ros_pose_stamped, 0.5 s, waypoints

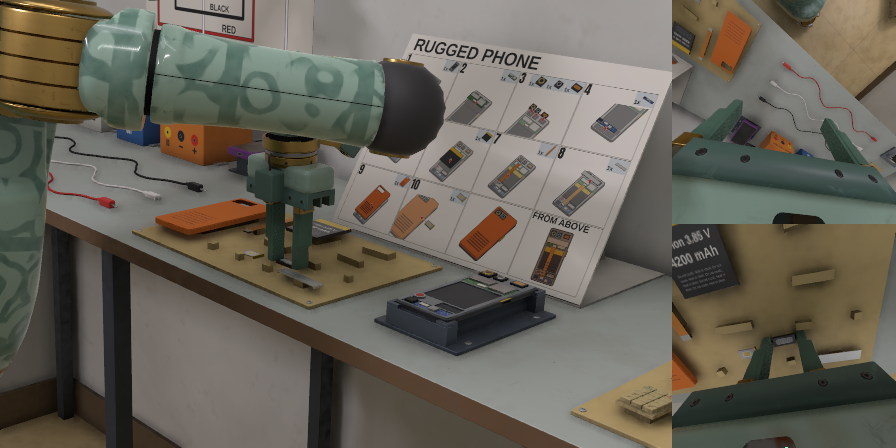R 474 -146 14, 0 0 -100, 1 -100 0, 34. L 486 241 307, 0 -1 -100, -40 92 -1, 110. Camera -375 -1072 429, 68 68 -29, 71 -70 4
right_pose: {position: {x: 0.4736, y: -0.1461, z: 0.0136}, orientation: {x: -1.000, y: -0.004, z: 0.000, w: 0.001}}
right_gripper: {position: 0.0340}
left_pose: {position: {x: 0.4855, y: 0.2414, z: 0.3073}, orientation: {x: -0.205, y: 0.979, z: -0.003, w: 0.001}}
left_gripper: {position: 0.1100}

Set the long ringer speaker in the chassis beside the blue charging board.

right_pose: {position: {x: 0.4736, y: -0.1461, z: 0.0137}, orientation: {x: -1.000, y: -0.004, z: -0.001, w: 0.002}}
right_gripper: {position: 0.0254}
left_pose: {position: {x: 0.4858, y: 0.2413, z: 0.3069}, orientation: {x: -0.203, y: 0.979, z: -0.002, w: 0.001}}
